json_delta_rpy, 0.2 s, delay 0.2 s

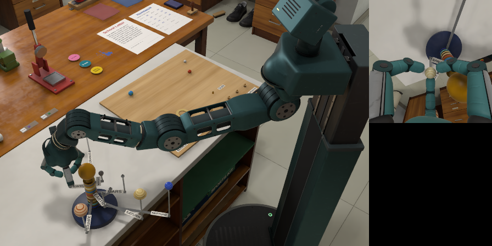R 720 120 176, -1 0 -100, -99 13 0, 25, tips 0 -21 136, 18 10 137, -18 11 137. Base. Camera 420 936 1167, -5 -72 -69, -100 5 2

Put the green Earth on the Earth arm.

{"arm": {"position": {"x": 0.1, "y": 0.0, "z": 13.9}, "grip": 0.22, "thumb": {"thumb_x": 0.0, "thumb_y": -2.8, "thumb_z": 0.9}, "index": {"index_x": 3.7, "index_y": 2.3, "index_z": -0.1}, "middle": {"middle_x": -2.0, "middle_y": 0.7, "middle_z": 0.1}}}
